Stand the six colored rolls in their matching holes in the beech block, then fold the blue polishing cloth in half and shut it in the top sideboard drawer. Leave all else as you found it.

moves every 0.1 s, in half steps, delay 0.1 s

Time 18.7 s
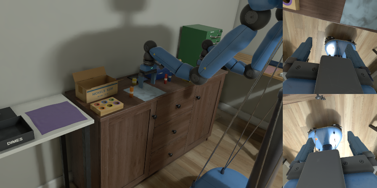C526 R612652631500600500571500570094e673618586 L516647574500600500572500570094e577608527

hold
R500494510502498502500 L501496496502502502500
R498488527505496503500 L501492492505508503500
R493476550507494509500 L500484486509514507500
R490466568510492513500 L501478480514518510500
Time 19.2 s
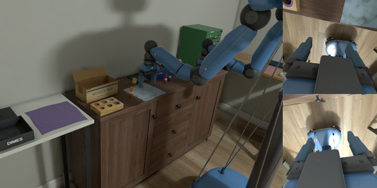C526 R611650635498600502570500572094e673617587 L516646573498600503574500567094e578608526

R490458584514490514500 L502474473516522512500
R490450593515488516500 L502472471520524513500
R488446597515486516500 L501470469522526513500
R488446597515486516500 L504468471522526513500
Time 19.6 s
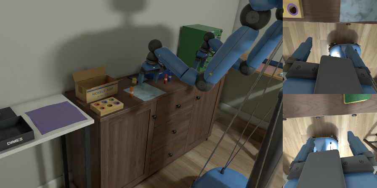C526 R609640654486598511564501577094e669615595 L516640567490598518585499553094e583613518

R486444595515486518500 L504468471524526511500
R488442595515486520500 L504470473524524511500
R488442595515486520500 L504468473524524511500
R488442595513488518500 L504468473526524508500
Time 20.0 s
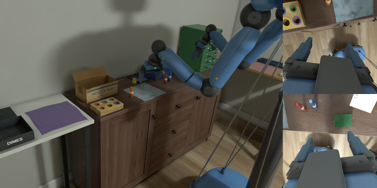C526 R606628676470594519554500584094e666610606 L517633561487592537594499535094e588616510

R489446589511488519500 L504470473523522507500
R490452578511490517500 L504474475521520507500
R491462562508492513500 L503478481517516506500
R492472544505494509500 L504484487513512504500
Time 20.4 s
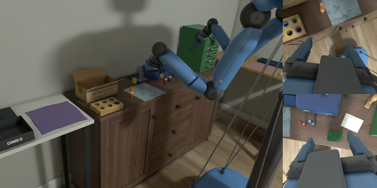C526 R603616695457587523547500588094e664604619 L518626555490583555598500519094e591617505

R496484525 L503490491
L501496496502502500500
hold
hold
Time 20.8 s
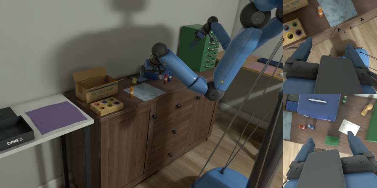C526 R602614699454585524545500589094e664600623 L519624554491580559599500514094e591617504

R500498498500498500500
R491500493500494500500
R478502485500490498500
R462502475499484496500
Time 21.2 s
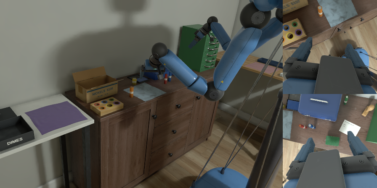C526 R601614698453586522542500591094e663600623 L519624554491580559599500514094e591617504

R449502469499478496500
R438502463499474496500
R431504456497470494500
R428504454497468494500 L500500500
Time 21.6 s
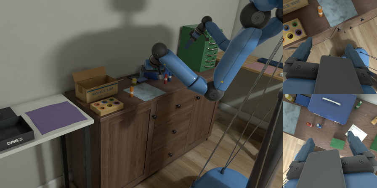C526 R589614691453587513526499597094e658598623 L518625554491581559599500515094e591617504

R433504458499470494500
R440502463499474494500
R449502467499476494500
R462502475499482496500
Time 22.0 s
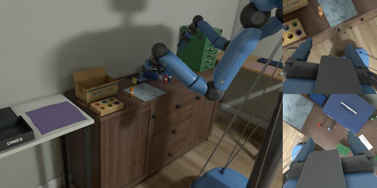C526 R574615682456590502504500600094e649593624 L518625554491581559599500515094e591617504

R475500483500490498500
R489498494500494500500
R498498498
hold
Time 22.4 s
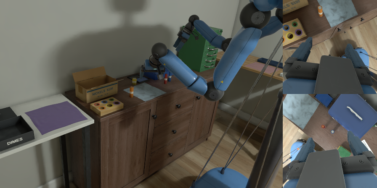C526 R569616679457590498496500600094e645590624 L518625554491581559599500515094e591617504

hold
hold
B503498500
B507493499
B512488499
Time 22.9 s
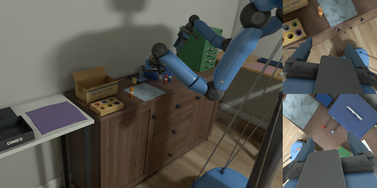C526 R570615679457590498496500600094e645590625 L518625554491580559599500515094e591617504

B516484498
B521480498
B524476497
B527473497
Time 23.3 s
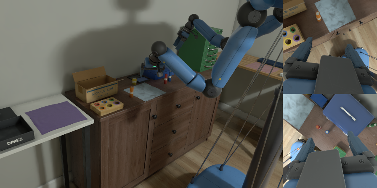C526 R570615689457590499497500600094e646590634 L519624565492580559599500514094e591617514

B529471497
B531469497
B532468497
B533468497
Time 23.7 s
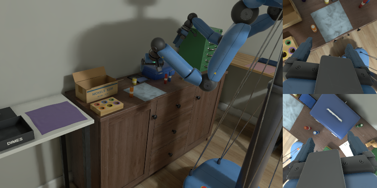C526 R572616708457590499497500600094e647590653 L519625584492580559599500513094e591617533

B532469496
B531470496
B529472497
B527474498
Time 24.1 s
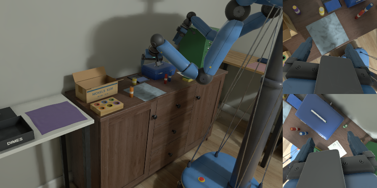C526 R574616730457590499499500600094e649590673 L520625607493581559599500512094e591617554

B523477498
B519481498
B515485498
B511489498
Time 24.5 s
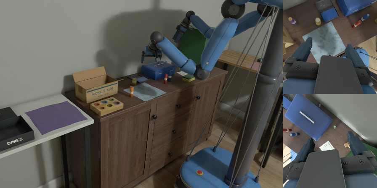C526 R576616746457590500499500600094e650590688 L521625623493581559599500511094e591617569

B506494499
hold
hold
hold
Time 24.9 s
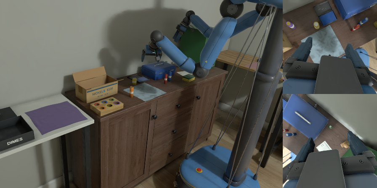C526 R577616750457590500500500600094e650590692 L521625628493581559599500511094e592617574

hold
hold
hold
R500502502 L500502502
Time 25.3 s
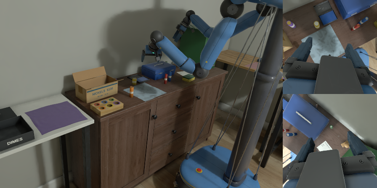C526 R576615749457590500500500600094e650590692 L521625626493580559599500511094e592617574

R500510498e500512500 L500510498e500512500
R500524498e500528500 L500526498e500528500
R500538498e500540500 L500540498e500540500
R500548500e502544498 L500548500e504544499
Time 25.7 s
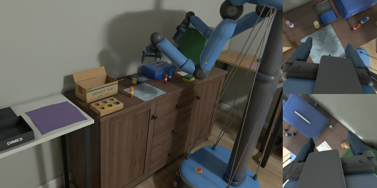C526 R577619750457590500500500600094e650593692 L521628627493580559599500511094e592620574

R500552500e502544498 L500550502e506542499
R500544500e502540500 L500544502e502540500
R502538500e500540500 L502538500e500540500
R502538500e500540500 L502538498e500540500
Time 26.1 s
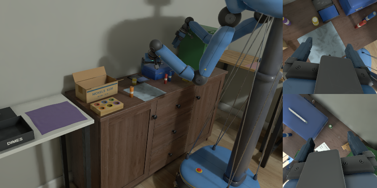C526 R576630750457590500500500600094e650602692 L521639627493581559599500511094e592629574

R500538500e500540500 L500538498e500540500
R500538500e500540500 L498538500e498540500
R500538500e500540500 L500536500e498540500
R500530500e498538502 L500530500e496538501
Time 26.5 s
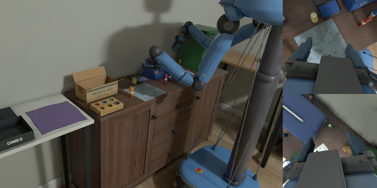C526 R576638750457590500500500600094e650611692 L521647627493580559599500511094e592638574

R500516500e498526502 L500518500e494528501
hold
hold
hold
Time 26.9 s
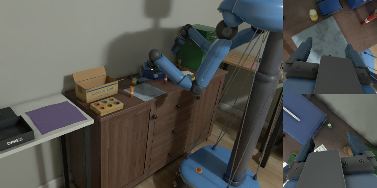C526 R576643750457590500500500600094e650617692 L521652627493581559599500511094e591644574

hold
hold
L511500508498496500500
L523502521496492499489
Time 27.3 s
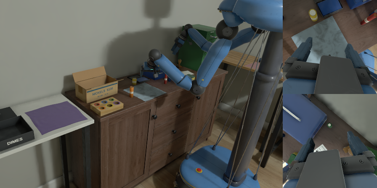C526 R576643750457590500500500600094e650617692 L521652627493581559599500511094e592644574

L536504535494488499500
L545504546492484499472
L555506556491482497500
L562506561490478498463
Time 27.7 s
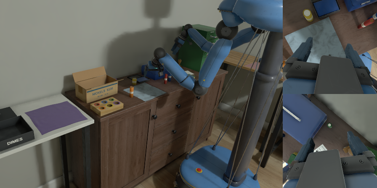C526 R576643750457590500500500600094e650617692 L528652634489583554598500520086e597645575

L564506563489478496500
L566506565489478496487
L566508565489478496500
L564508563491478495500
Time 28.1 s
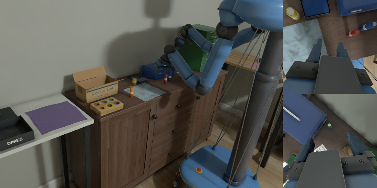C526 R576643750457590500500500600094e650617692 L542654648483588544593500536044e603646578

L557506556493480495500
L547504545493484495500
L535502533495488497500
L526502522497492496500
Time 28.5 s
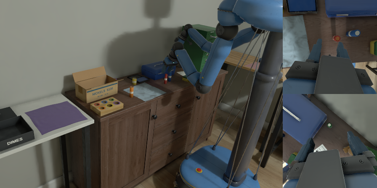C526 R576643750457590500500500600094e650617692 L555655661479591535587500550044e604645584

L514500512
hold
L500500500500500500500
hold
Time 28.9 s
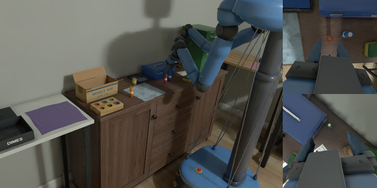C526 R576643750457590500500500600094e650617692 L558656664479592533585500553044e604645586

L500502500500500500496
L496512503
L495524507500500500490
L494536513
L492542515500500500492
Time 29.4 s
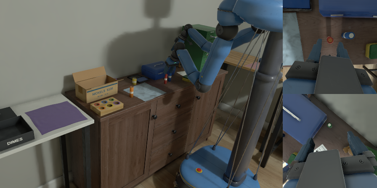C526 R576643750457590500500500600094e650617692 L558658665479592533584500554039e604645585

L494538513
L495526509
L497512505
hold
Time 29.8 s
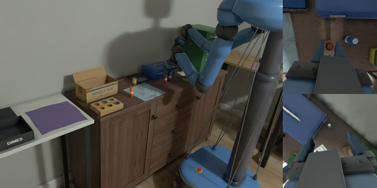C526 R576643750457590500500500600094e650617692 L556667668479592533584500554031e604645585

hold
L500500500500500500470
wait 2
L502498500
hold
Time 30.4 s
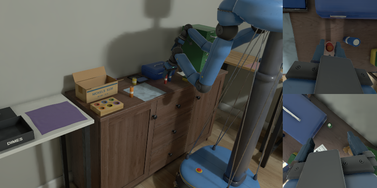C526 R576643750457590500500500600094e650617692 L556667668479592533584500554031e604645585

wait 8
L500498498
hold
hold
hold
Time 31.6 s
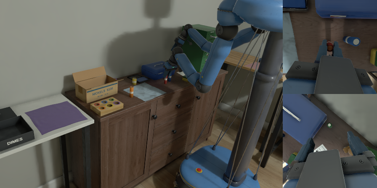C526 R576643750457590500500500600094e650617692 L556667668479592533584500554019e604645585

L500482500
L497466496
L491464483500496500500
L483472466500492500500
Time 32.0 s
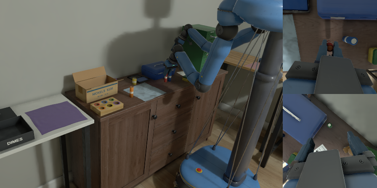C526 R576643750457590500500500600094e650617692 L555662667479592533584500554019e604645586

L471480444500488500500
L462486425500488500500
L453492414500488500500
L448498409500486500500
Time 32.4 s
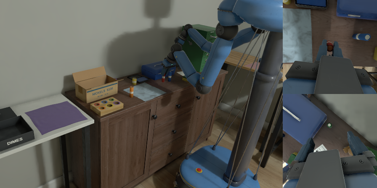C526 R576643750457590500500500600094e650617692 L548659653477592532579499561019e604645582

L444502407498486500500
L442502408498486502500
L438498412500486502500
L434496413500486500500
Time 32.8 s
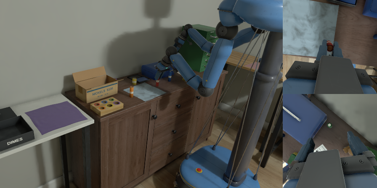C526 R576643750457590500500500600094e650617692 L536659633473592529573499569019e605646575

L431494415498486500500
L427492418498486500500
L425490420498484500500
L423490421500484500500
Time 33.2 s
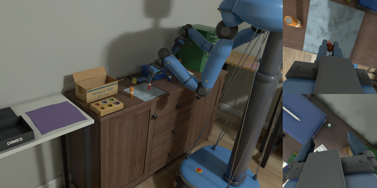C526 R576643750457590500500500600094e650617692 L520657614471592526565499576019e601646573

L423490421500486502500
L424492423498486502500
L424492424498486500500
L422490425500486500500
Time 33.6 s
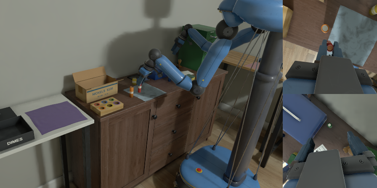C526 R576643750457590500500500600094e650617692 L503656597468592522556500583019e591644572

L420490425500486500500
L418492427498486500500
L417492432498486502500
L415492434500488502500
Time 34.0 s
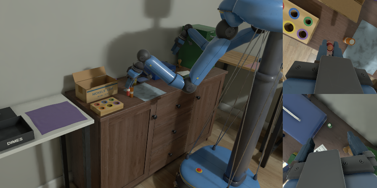C526 R576643750457590500500500600094e650617692 L485654580466592519547500588019e577639569

L412490436500488502500
L410490441500488500500
L410490443498488500500
L410490443498488502500
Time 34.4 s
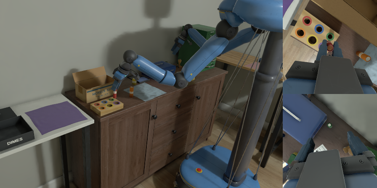C526 R576643750457590500500500600094e650617692 L466653566465592516539499592019e562631564

L418492450500488502500
L427492456500490500500
L445492470500494502500
L463494479498496502500
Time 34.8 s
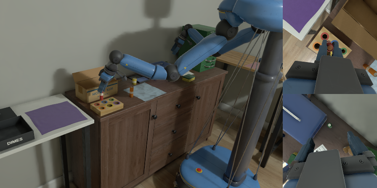C526 R576643750457590500500500600094e650617692 L449652555464592513532499595019e548618559

L480496491
hold
hold
hold
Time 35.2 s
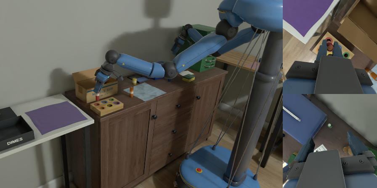C526 R576643750457590500500500600094e650617692 L445651553463592512531500595019e544614557

L500512502
L499524504
L498530502
L498530500
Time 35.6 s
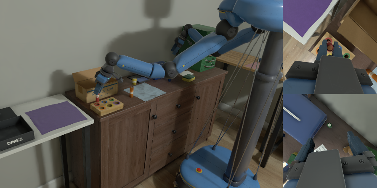C526 R576643750457590500500500600094e650617692 L445655554463592512531500595019e545614558

L500530500
L500528500
L502528502
L502522500
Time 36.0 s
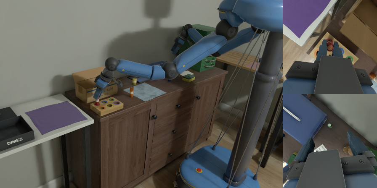C526 R576643750457590500500500600094e650617692 L444662554463592512531500595019e545615558

L502512500
hold
hold
L502502500502500498510
L500502502502500498509
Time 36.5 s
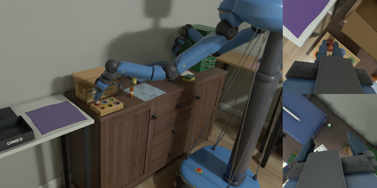C526 R576643750457590500500500600094e650617692 L444664554462592512531500595019e545615558

L502502502500500500500
hold
hold
hold
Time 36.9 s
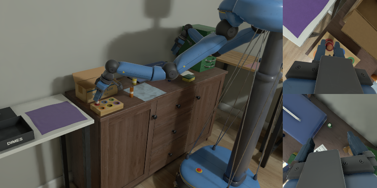C526 R576643750457590500500500600094e650617692 L445665554463592512531500595028e546615558

L500490498
L500474498
L500460500
L505450503
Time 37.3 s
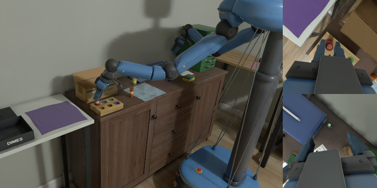C526 R576643750457590500500500600094e650617692 L445662554463592512531500595028e545615558

L514456510
L525474517
L539490529500500498504
L553500541
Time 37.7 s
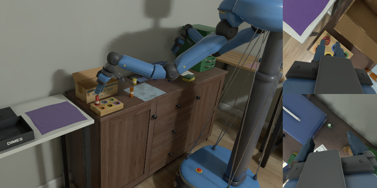C526 R576643750457590500500500600094e650617692 L447654556463592512531500595028e547617559

L564508551500500500508
L573514558
L576512563500500500506
L575506566
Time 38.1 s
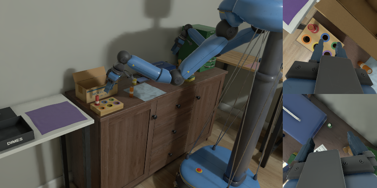C526 R576643750457590500500500600094e650617692 L461655567463592512530500595036e558628564

L571502568502500500506
L571502568
L573504568
L573506568
